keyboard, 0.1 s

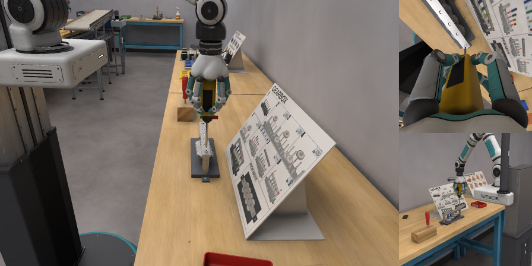R 35 277 727, 1 100 2, 3 2 -100, 39, tips 0 -27 147, 24 -4 145, 7 25 143, -19 23 145, -26 -11 147. Base. Camera 1372, 2 44 90, 100 -3 0

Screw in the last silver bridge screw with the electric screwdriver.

> d1 f2 s1 x15
